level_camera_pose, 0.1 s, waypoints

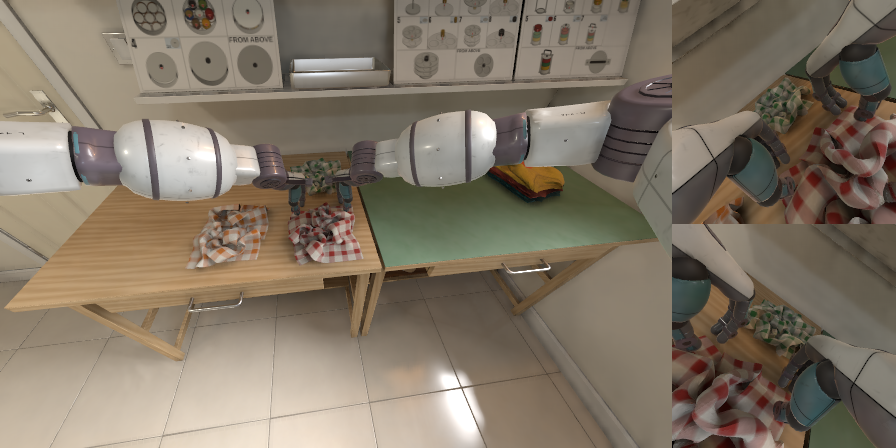R 31 512 600, 0 100 0, -22 0 98, 24, tips 22 37 152, 30 81 154, 6 83 154. L -130 509 579, 0 100 -1, -11 0 -99, 23, tips 22 -38 153, 29 -80 154, 6 -82 154. Base. Head -9 46. Camera 1322, 0 72 70, 100 0 0
R508628400500600500478500598024t500500500i500500500m500500500 L468627395500600499489500401023t500500500i500500500m500500500 B500500500 E500500

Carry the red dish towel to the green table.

R508630400500600500478500598029t500496500i500502500 L467629394500600500490500400029t500504501i500497501 B500499500 E499500
